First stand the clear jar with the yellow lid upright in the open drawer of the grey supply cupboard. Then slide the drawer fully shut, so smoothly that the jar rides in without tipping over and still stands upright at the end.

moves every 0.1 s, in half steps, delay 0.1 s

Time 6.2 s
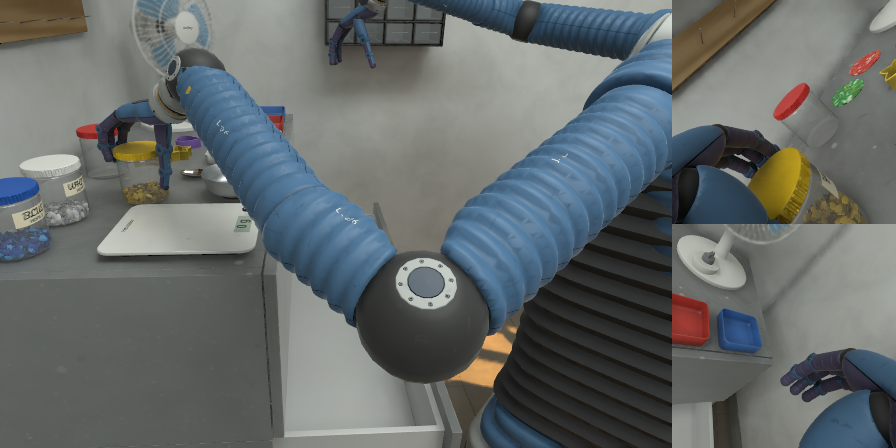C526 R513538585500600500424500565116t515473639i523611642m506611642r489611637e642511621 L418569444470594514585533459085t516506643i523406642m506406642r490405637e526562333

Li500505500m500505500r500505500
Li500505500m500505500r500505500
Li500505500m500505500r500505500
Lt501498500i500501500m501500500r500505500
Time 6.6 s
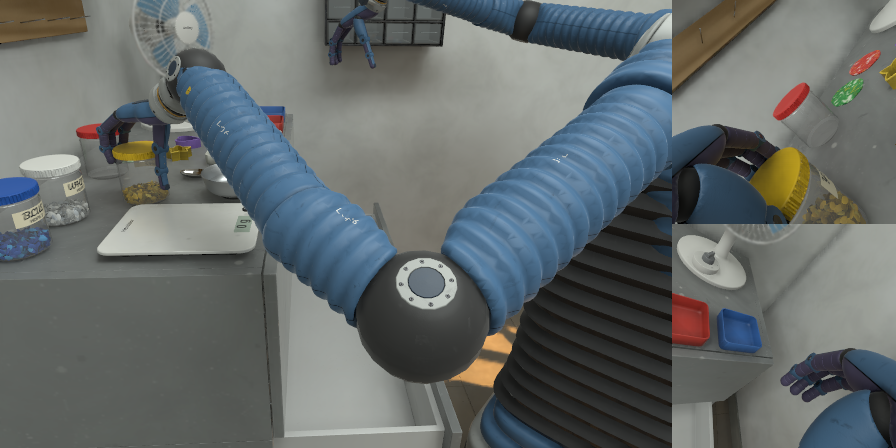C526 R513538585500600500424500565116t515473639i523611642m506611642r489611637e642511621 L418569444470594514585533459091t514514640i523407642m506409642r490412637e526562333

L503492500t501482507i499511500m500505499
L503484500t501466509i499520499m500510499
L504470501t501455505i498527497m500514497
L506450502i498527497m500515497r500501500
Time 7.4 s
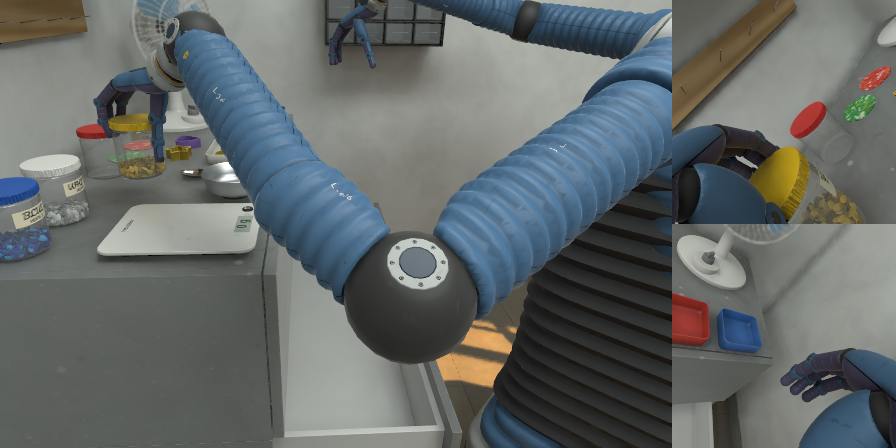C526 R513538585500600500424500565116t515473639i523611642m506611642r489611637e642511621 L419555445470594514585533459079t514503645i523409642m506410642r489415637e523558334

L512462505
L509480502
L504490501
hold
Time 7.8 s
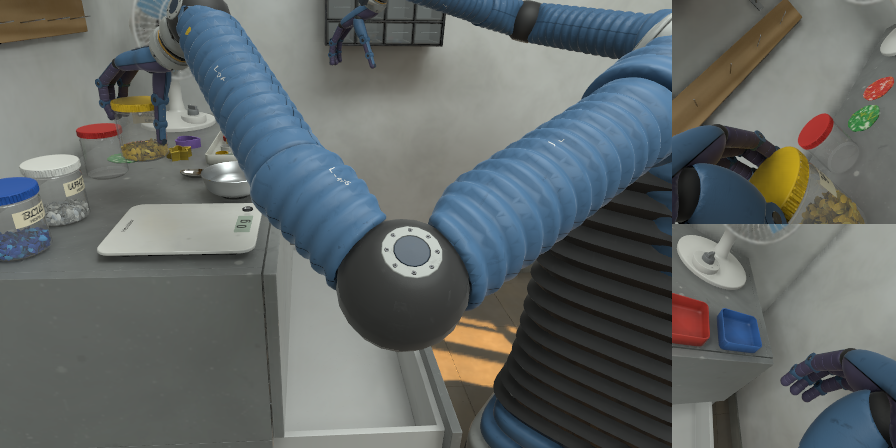C526 R513538585500600500424500565116t515473639i523611642m506611642r489611637e642511621 L421549445470594514585533459079t514503645i523409642m506410642r489416637e522556335

L503494500
hold
L513494506500502500500
L530494515500504500500i498527497r500505500
L555494525500510500500
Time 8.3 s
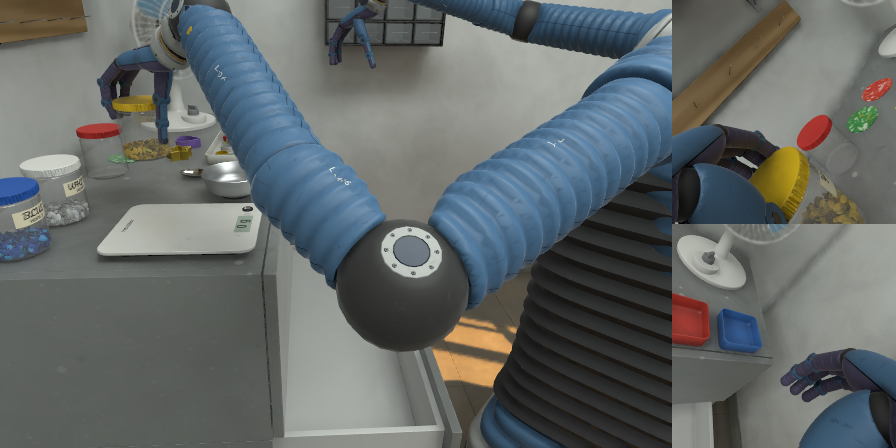C526 R513538585500600500424500565116t515473639i523611642m506611642r489611637e642511621 L422548446470594515585533459079t514503645i523409642m506410642r489416637e522556335

L578496538500516500500e510496485
L595496546500522500500
L599494550500526500500t501465502r501503500
L601494551501530498500
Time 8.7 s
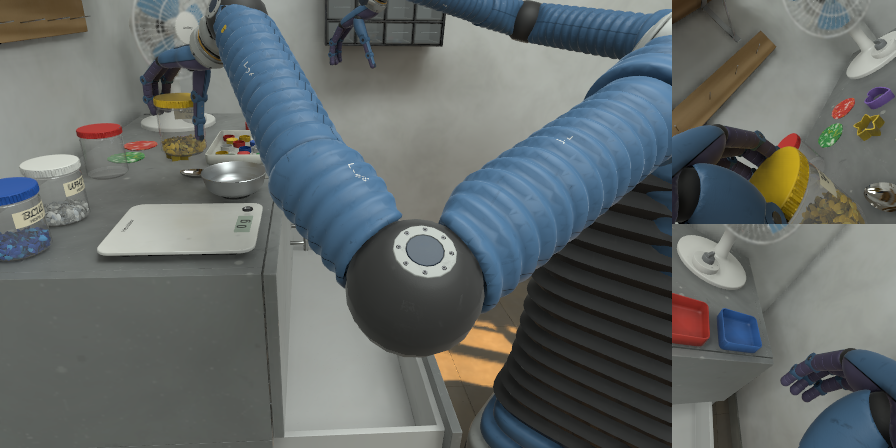C526 R513538585500600500424500565116t515473639i523611642m506611642r489611637e642511621 L441548456472594519578534447079t514503645i524409642m506410642r489416638e524554331

L601496551501532498500
L601496551501534498500t502465503r500505499
L601494551501534498500
L601494551500536500500
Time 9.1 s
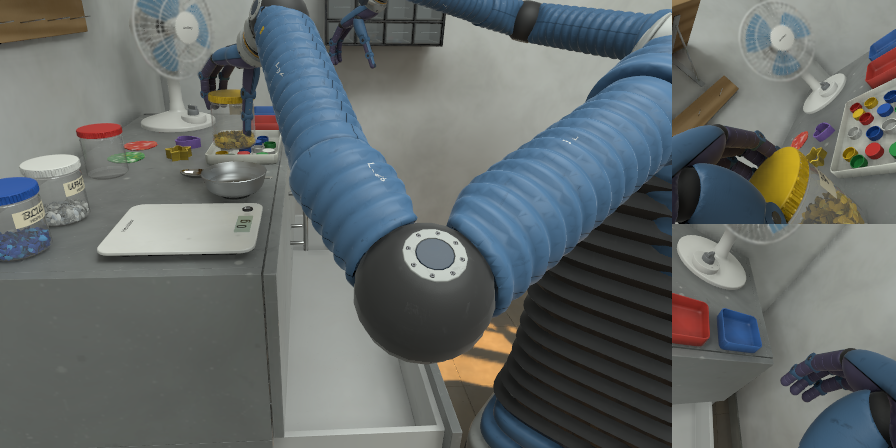C526 R513538585500600500424500565116t515473639i523611642m506611642r489611637e642511621 L459548465477594524565534432079t514503645i524410642m506410642r489415638e525554330

L601496551500536500500
L601502551501538498500i497526497r501503500
L598508552501538498500
L596520550501538498500
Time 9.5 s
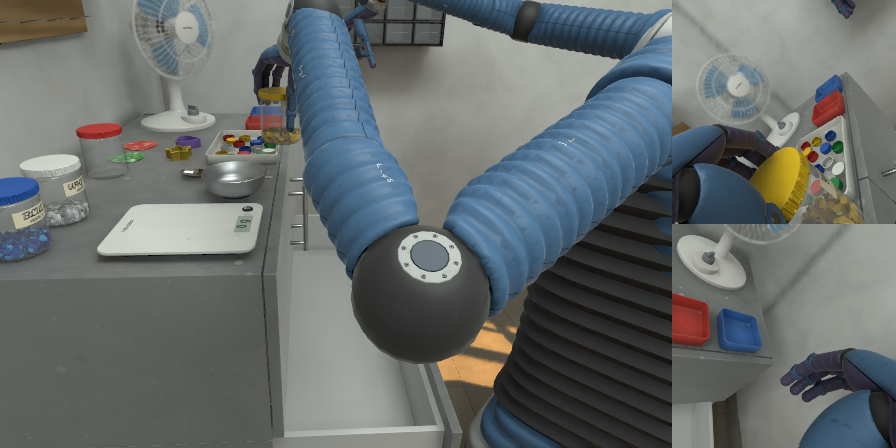C526 R513538585500600500424500565116t515473639i523611642m506611642r489611637e641511621 L480549476483594529546533418079t514503645i523410642m506410642r490416638e525555331

L594532550501536498500t503466503r501505499
L586548547501530498500
L579564540501520498500
L567578533501510498500r500503500
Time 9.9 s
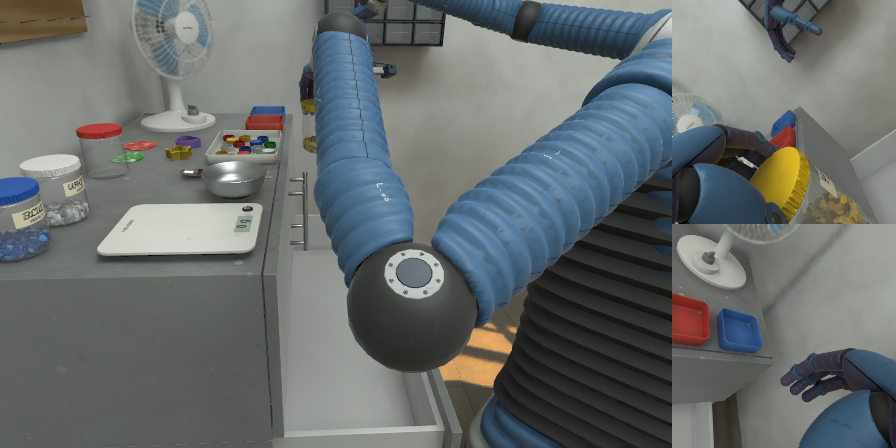C526 R513538585500600500424500565116t515473639i523611642m506611642r489611637e641511621 L500560487491594532525534409079t514504645i523410642m506410642r490416637e525564336

L555590528500504500500
L540600521500502500500e530566507
L528604513
L518606507
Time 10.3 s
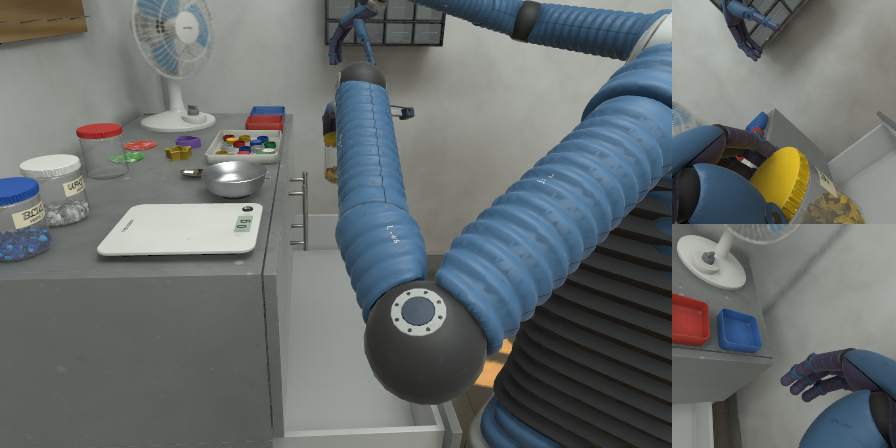C526 R513538585500600500424500565116t515473639i523611642m506611642r489611637e641511621 L509581491492594533523534409079t514504645i523410642m506410642r489416638e530576337

L507608504
L504610501
L503610500
L503608500
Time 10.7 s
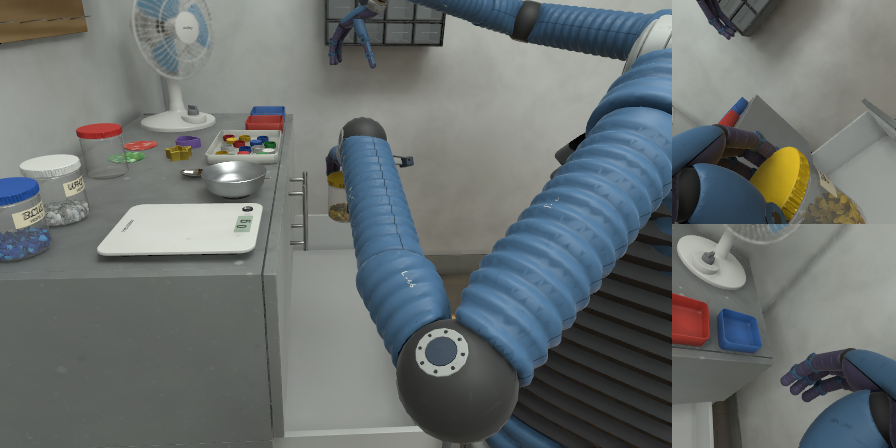C526 R513538585500600500424500565116t515473639i523611642m506611642r489611637e641511621 L509604492492594533523534409079t514504645i523410642m506410642r489416638e539585335

L503608500t501467503m500515498
L503608500
L502608501e538548508
L502608501e538548511
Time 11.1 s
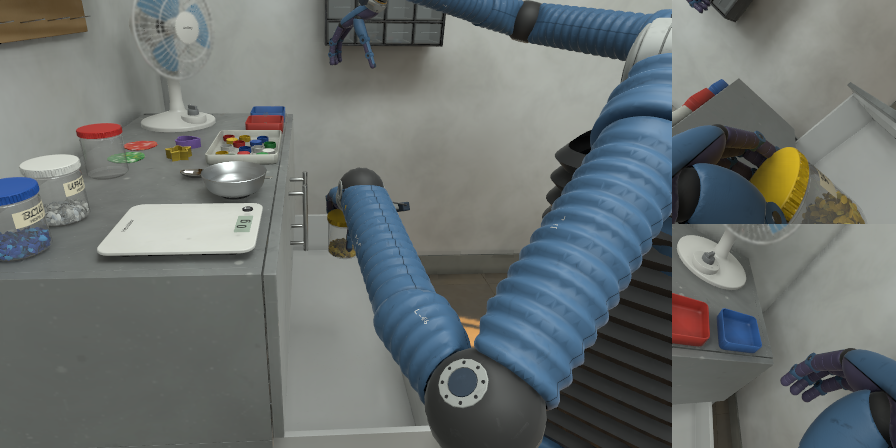C526 R513538585500600500424500565116t515473639i523611642m506611642r489611637e641511621 L509624492492594533523534409079t514504645i523410642m506410642r489416638e544591334

L503608500
L503608500
L503610500
L503610500
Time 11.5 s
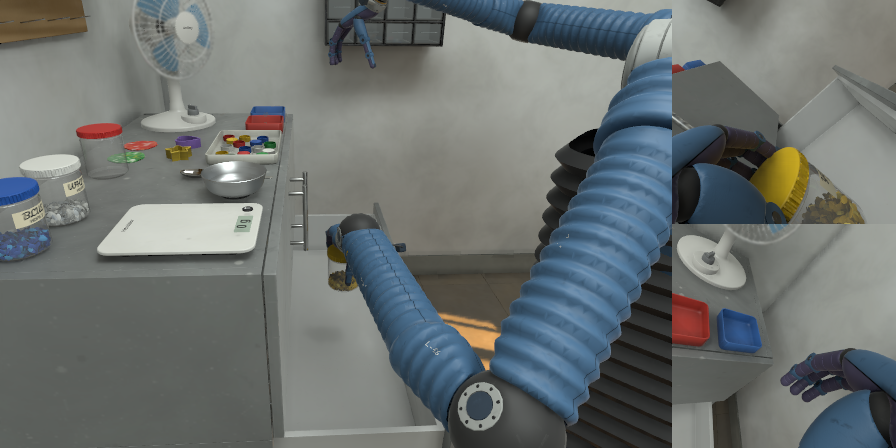C526 R513538585500600500424500565116t515473639i523611642m506611642r489611637e641511621 L510651492492594533523534409080t514505645i523410642m506410643r489416638e553601336

L501608498
L502606501
L502602501
L502592501
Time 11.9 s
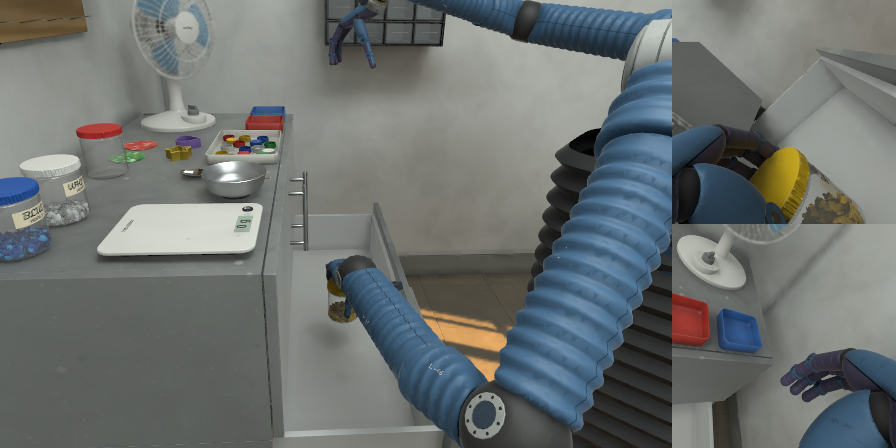C526 R513538585500600500424500565116t515473639i523611642m506611642r489611637e641511621 L510674492492594533523534409080t514505645i523410642m506410643r489416638e556607340

L501574498
L503556500
L503542500t502467503
L500530500
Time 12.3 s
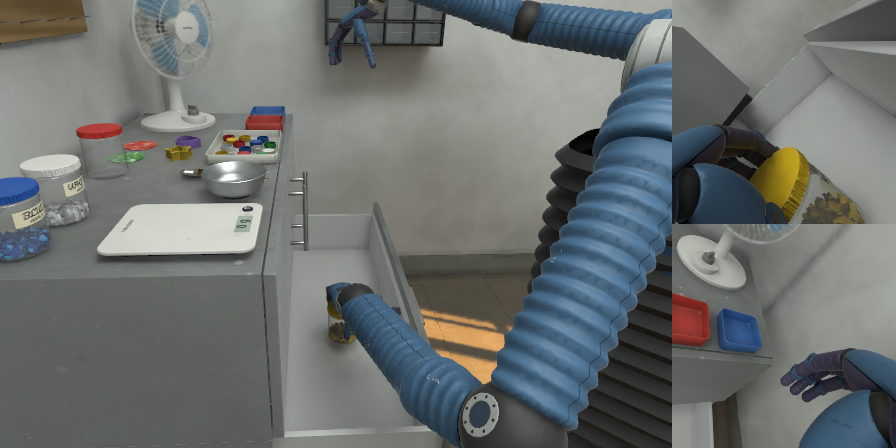C526 R513538585500600500424500565116t515473639i523611642m506611642r489611637e641511621 L510688492492594533523534409080t514505645i523410642m506410643r489416638e557610343

L500516500
L501508498
hold
hold
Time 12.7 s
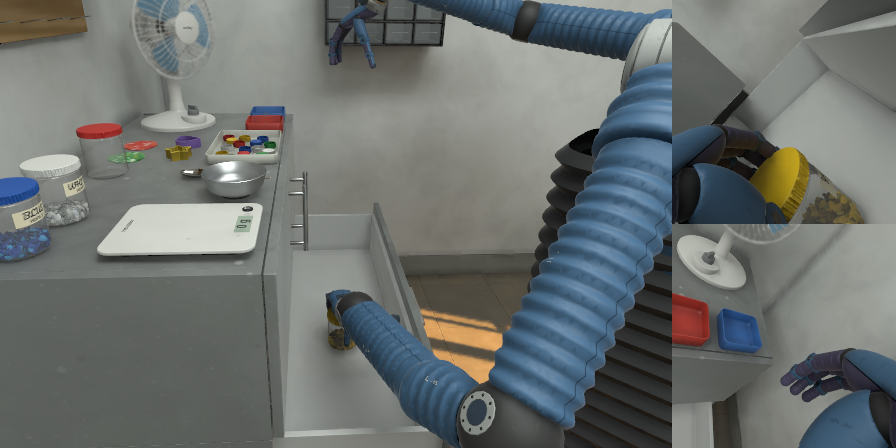C526 R513538585500600500424500565116t515473639i523611642m506611642r489611637e641511621 L510691492492594533523534409079t514504645i523410642m506410643r489416638e557611344

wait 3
L500496503e502506507
hold
hold
L501496498
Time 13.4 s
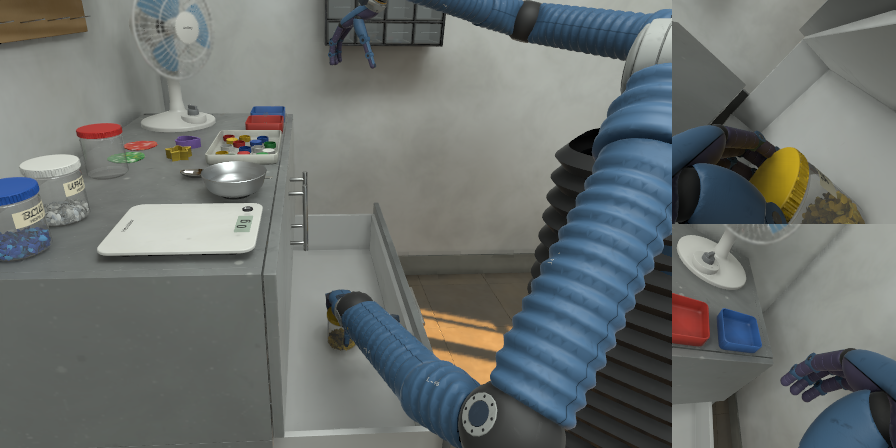C526 R513538585500600500424500565116t515473639i523611642m506611642r489611637e641511621 L509691492492594533523534409079t514504645i523410642m506410643r489416638e558611344

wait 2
L502498501t501475503i498521498m500512498
L502500501t500491502i499508500m500505500r500501500
L501500498t500500501i500500501m500499500r500499500
L501498496t500501500i500499500
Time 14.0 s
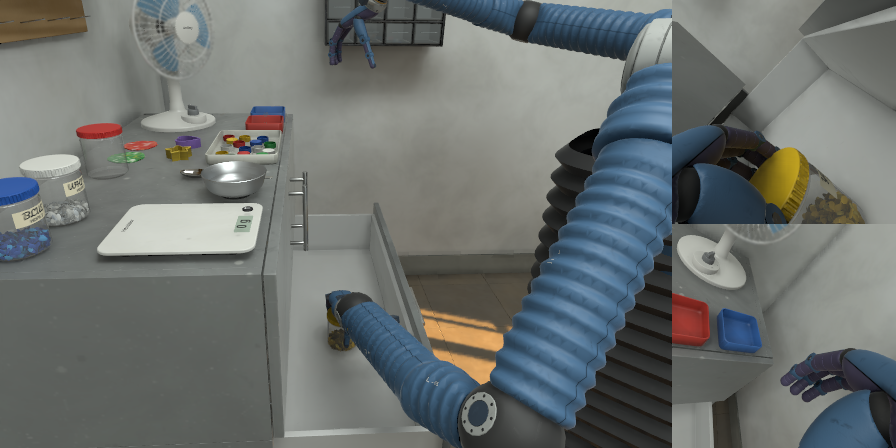C526 R513538585500600500424500565116t515473639i523611642m506611642r489611637e641511621 L509691492492594533523534409081t514506645i523409642m506410643r489415638e558611344

L502496494t500501498i500499500m500499500r500498500
L504494495t500501498i500499500m500499500
L503486497t500501498i500498500m500497500r500497500
L502472501t501507499i500493500m500492500r500492500
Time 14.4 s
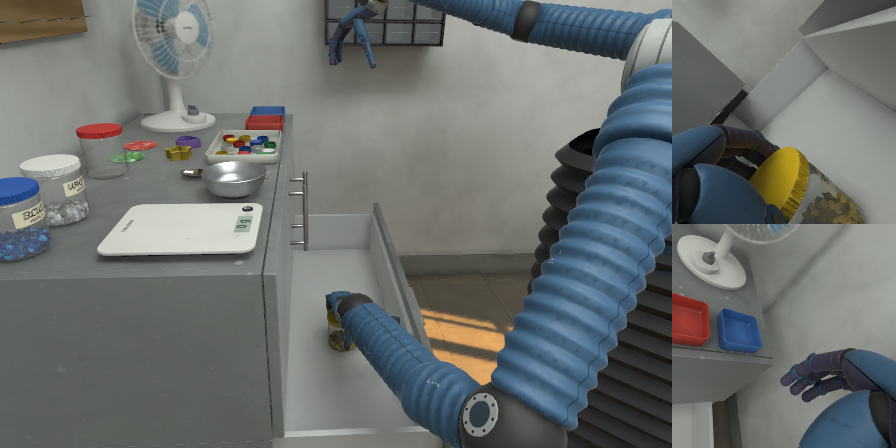C526 R513538585500600500424500565116t515473639i523611642m506611642r489611637e641511621 L510691491492594533523534409089t513510642i523406642m506407643r489413638e558611343

L499448504t501513497i499489500m500487499r500486500
L500424506497498500500t502518495i499486499m500487499r500482500
L500400506497494497500t501512497i500489500m500489500r500484499
L503388505497490495500m500493500r500489499
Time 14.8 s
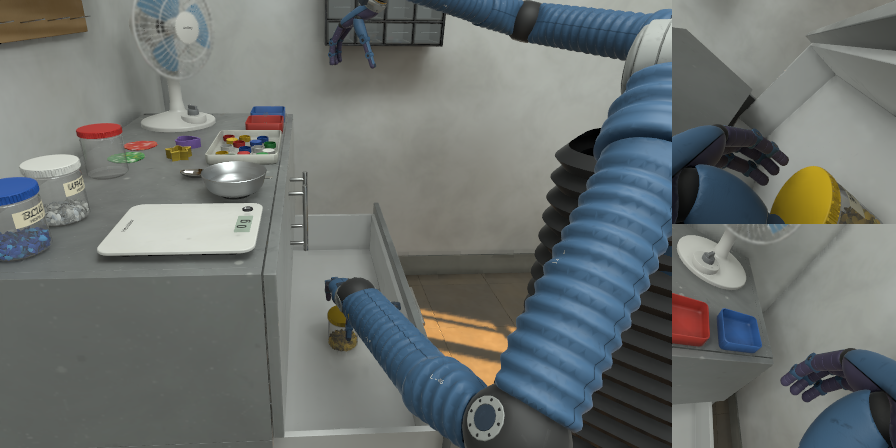C526 R513538585500600500424500565116t515473639i523611642m506611642r489611637e641511621 L509680492492594532524533409116t515525639i523393642m506394642r489397638e558610342

L503382505495484493500
L508384512492478491500
L524398531490472487500
L538414551489468485500
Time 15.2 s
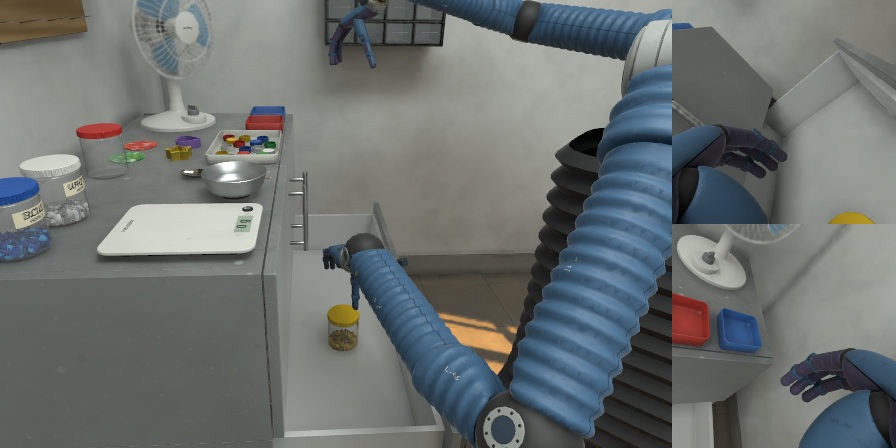C526 R513538585500600500424500565116t515473639i523611642m506611642r489611637e641511621 L511657494494596527538527412116t515527639i523389642m506389642r489389637e562613342

L555440571489468485500
L567460585489468488500
L574480592489470488500
L576490593489470488500
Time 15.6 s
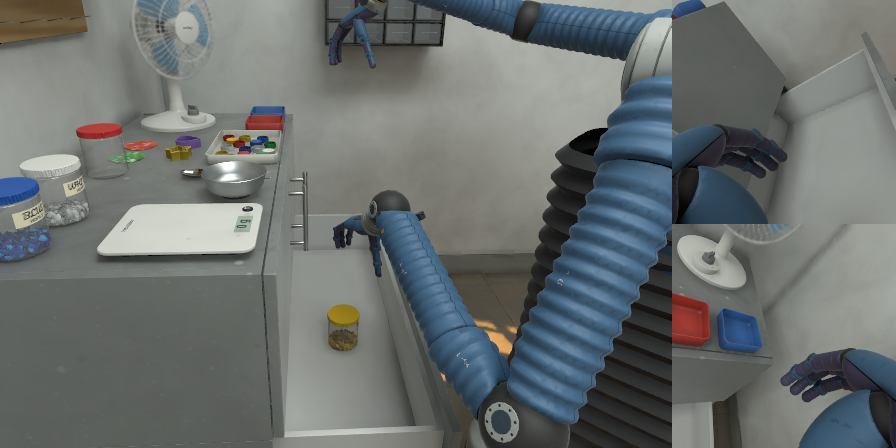C526 R513538585500600500424500565116t515473639i523611642m506611642r489611637e641511621 L522646508499598519560516421116t515527638i523389642m506389642r489389637e571629362

L576494593489470488500
L576496593490470487500
L574496592489470485500
L574496592489468485500e528522634
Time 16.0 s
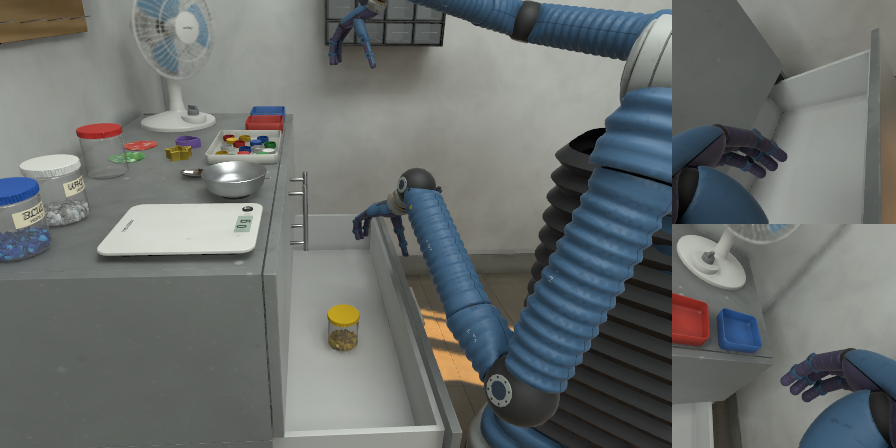C526 R513538585500600500424500565116t515473639i523611642m506611642r489611637e641511621 L540646529507599511578502438116t515527638i523389642m506389642r489389637e585644399

L573496593489468485500e480500614
L573498591488468487500e446484601
L571496589490470487500e437474602
L570498588490470487500e466478608
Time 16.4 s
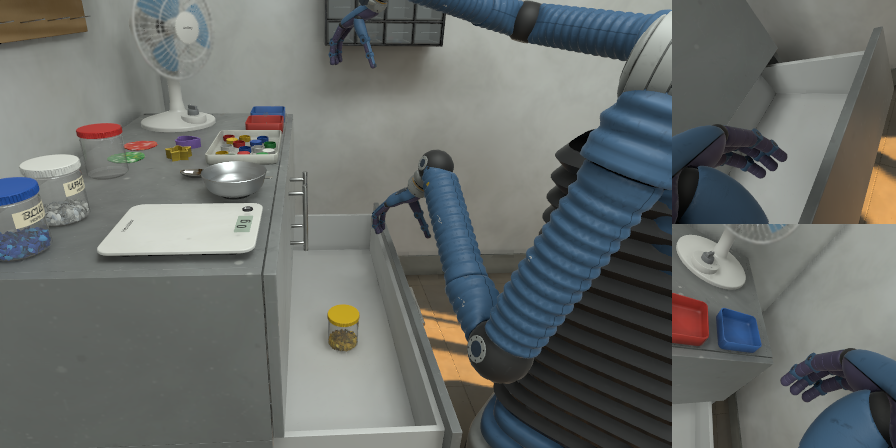C526 R513538585500600500424500565116t515473639i523611642m506611642r489611637e641511621 L554646545513599506589491456116t515527638i523389642m506389642r489389637e581644416

L568504587489468485500e514490617
L569510585489468485500e554496619
L565530578490468484500e570498604
L555552568490468484500e548492580
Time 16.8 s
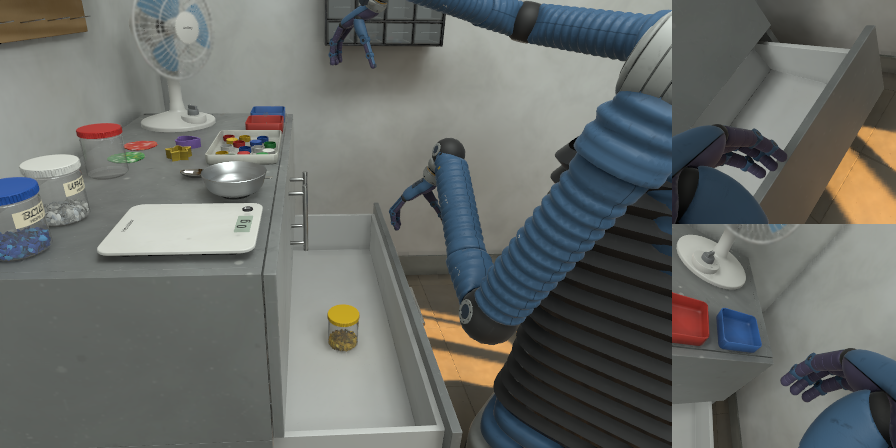C526 R513538585500600500424500565116t515473639i523611642m506611642r489611637e641511621 L570649565524597503595477481116t515527638i523389642m506389642r489389637e586641444

L539580546490470487500e524492549
L524596531492474488500e501494524
L512600513495478490500e490496505
L502590504497484495500e498500499
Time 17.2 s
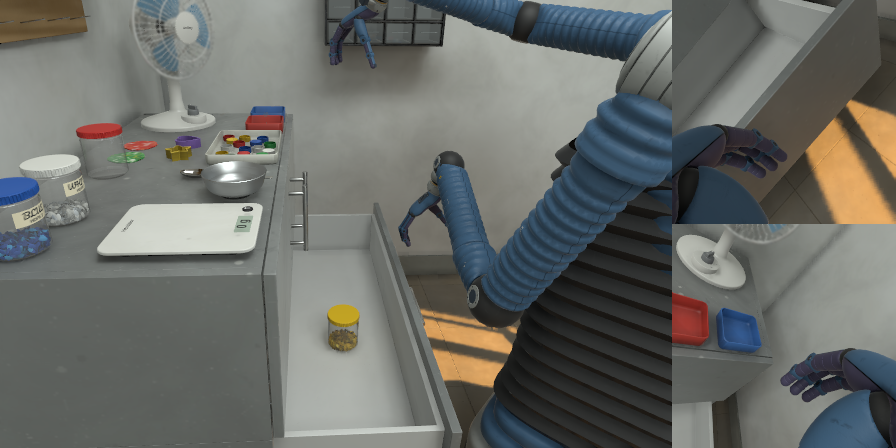C526 R513538585500600500424500565116t515473639i523611642m506611642r489611637e641511621 L576668572532595502595468502116t515527638i523389642m506389642r489389637e588640451

L500566497498490496500e510502498
L500542497500494497500
L500518497
hold
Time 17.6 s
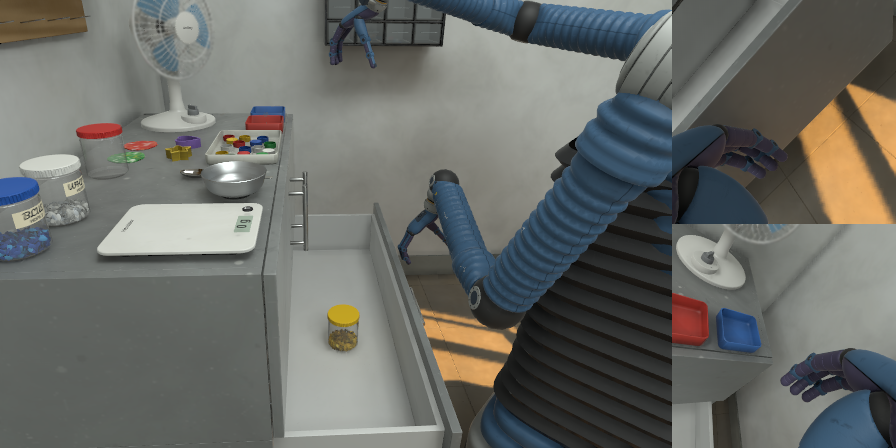C526 R513538585500600500424500565116t515473639i523611642m506611642r489611637e641511621 L576679572534594502594466507116t515527638i523389642m506389642r489389637e590640450

L498498499500500500500
L500496500
hold
hold
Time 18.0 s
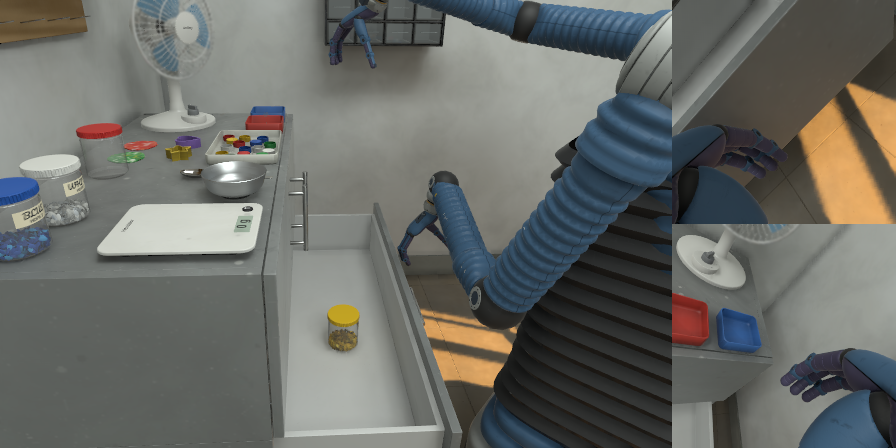C526 R513538585500600500424500565116t515473639i523611642m506611642r489611637e641511621 L576679572534594502594466507116t515527638i523389642m506389642r489389637e590640450

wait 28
L490496497
L479496498
L467496496
L458496493
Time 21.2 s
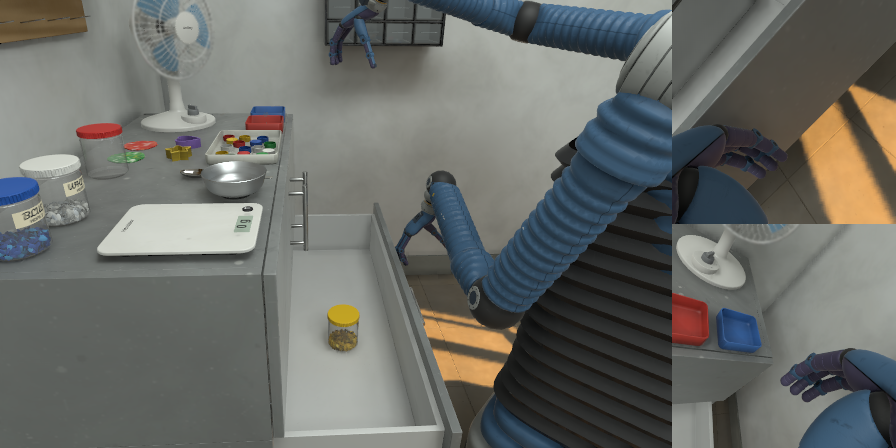C526 R513538585500600500424500565116t515473639i523611642m506611642r489611637e641511621 L574679572534594502594466507116t515527638i523389642m506389642r489389637e589640450

L448498493
L437498494
L418498491
L406498491m501494498e449484499
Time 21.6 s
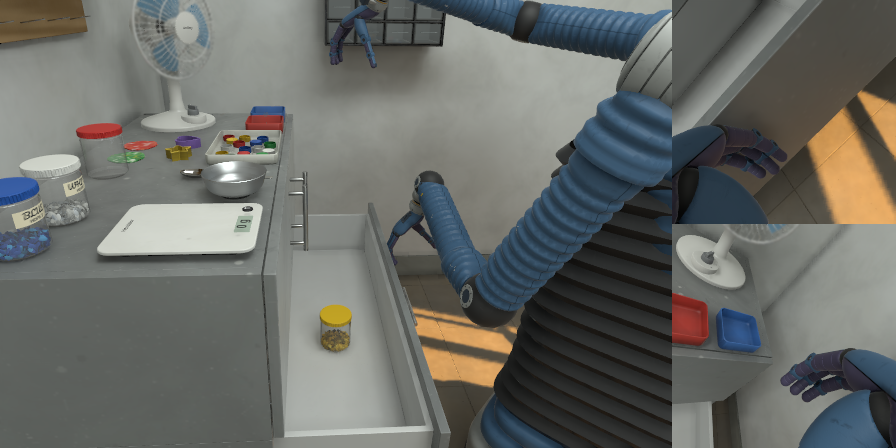C526 R513538585500600500424500565116t515473639i523611642m506611642r489611637e641511620 L561679571533594502594467507116t515527638i523389642m505394643r489389637e583638450

L400498488m501493498e443482499
L397498489m501492497
L398496490
L400496488m501494498
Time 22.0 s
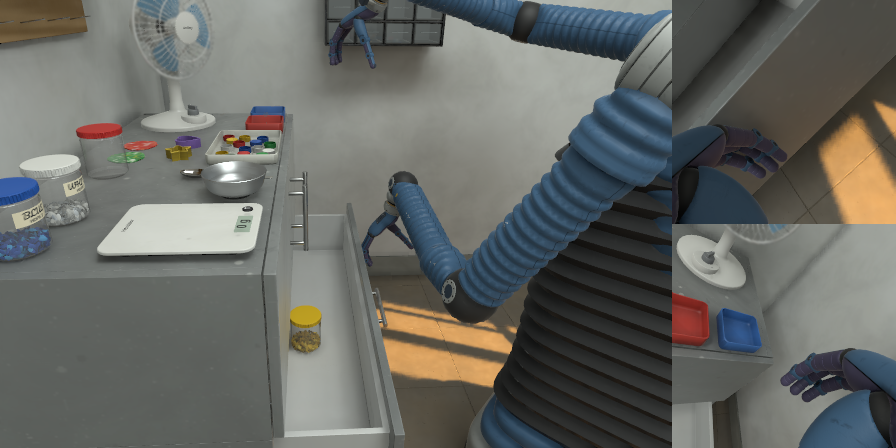C526 R513538585500600500424500565116t515473639i523611642m506611642r489611637e641511621 L541679570534594502594466507116t515527639i523389642m506389642r489389637e572635449

L398494490
L400494488
L398496490
L401496490m500495498e451470508
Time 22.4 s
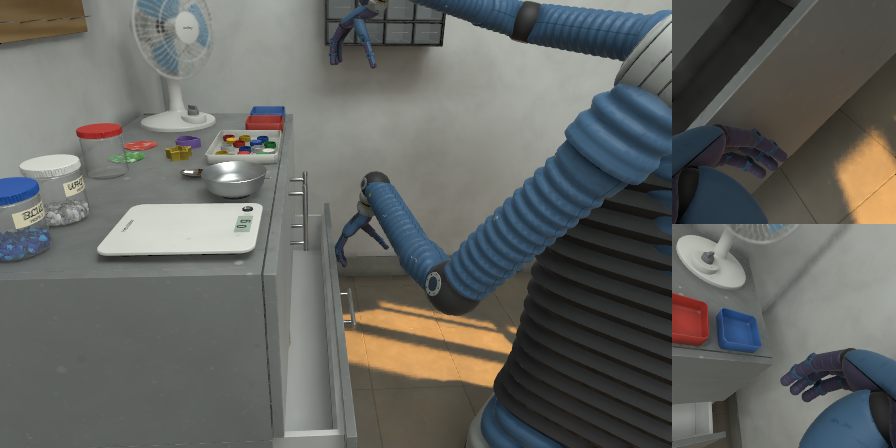C526 R513538585500600500424500565116t515473639i523611642m506611642r489611637e641511621 L521679568534594502594466507116t515527639i523389642m507389642r489389637e564630450

L408494490e454470508
L420494490502498501500m500496499e461474509
L437494491
L453494494
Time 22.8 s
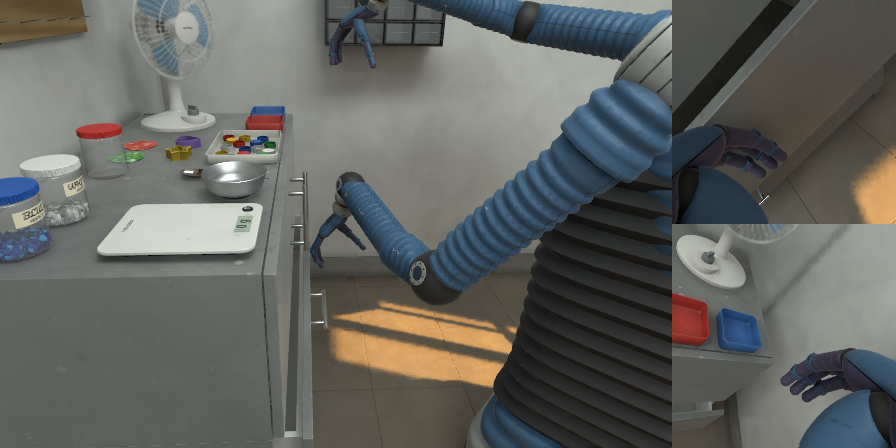C526 R513538585500600500424500565116t515473639i523611642m506611642r489611637e641511621 L506679567534594502594466508116t515527639i523389642m507387641r489389637e557626451

L464496496m499498499
L471496497500500500500m499499499
L474496496
L477496496
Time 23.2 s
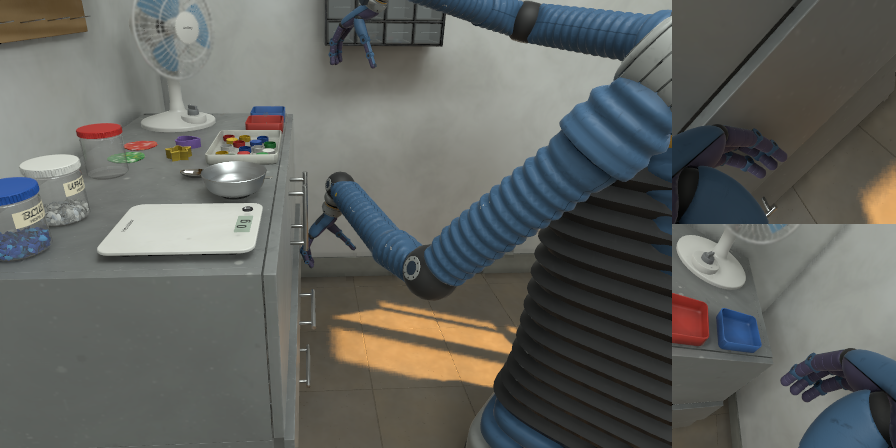C526 R513538585500600500424500565116t515473639i523611642m506611642r489611637e641511621 L499679566534594502594466508116t515527639i523389642m506387641r489389637e553623452

L487496497m499499500
Lm500502501
L501496498m500503501
hold
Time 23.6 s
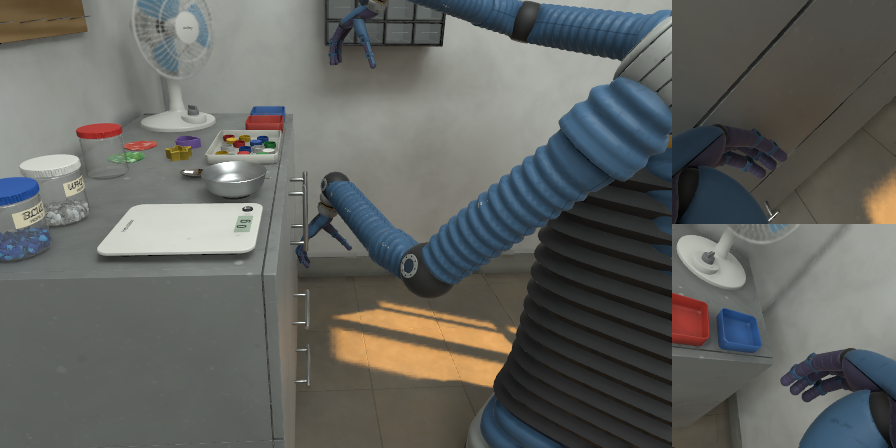C526 R513538585500600500424500565116t515473639i523611642m506611642r489611637e641511621 L497679566534594502594466508116t515527639i523389642m505387641r489389637e553623452

hold
hold
L517490501
L537480503
L559470505
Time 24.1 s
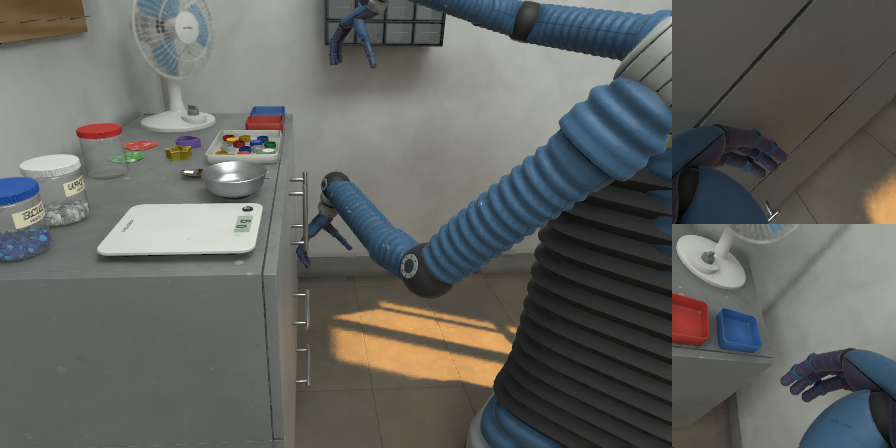C526 R513538585500600500424500565116t515473639i523611642m506611642r489611637e641511621 L499678566534594502594466508116t515527639i523389642m506389642r489389637e554624452

L571464505
L577464505
L570466504e505506494
L551474504e488496492
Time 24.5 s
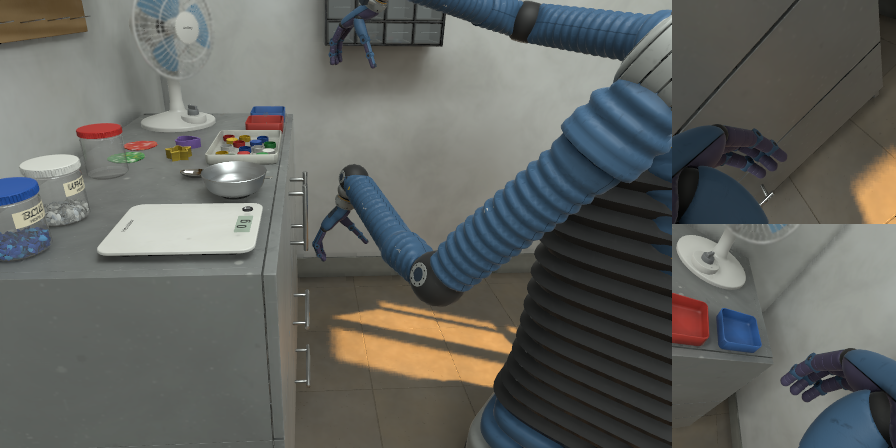C526 R513538585500600500424500565116t515473639i523611642m506611642r489611637e641511621 L513672567534594503594466508116t515527639i523389642m506389642r489389637e558627450

L533482502e484492494
L516490500e492494501
hold
hold
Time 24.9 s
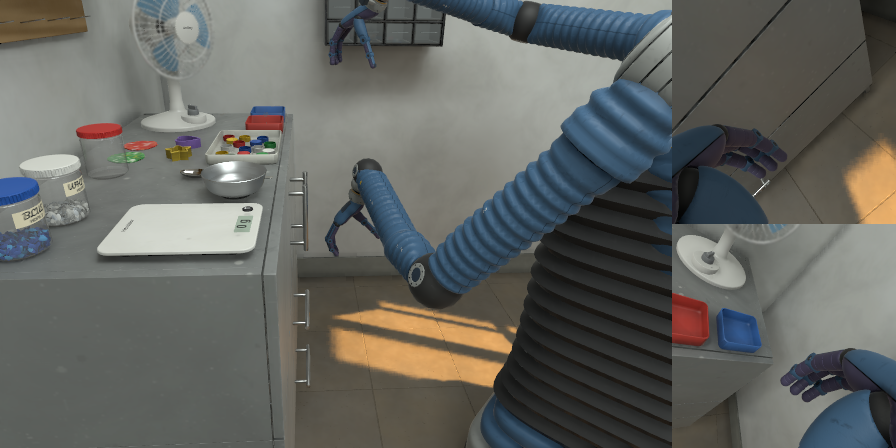C526 R513538585500600500424500565116t515473639i523611642m506611642r489611637e641511621 L519669568534594503594466508116t515527639i523389642m506389642r489389637e556627448

hold
L501496498
hold
hold
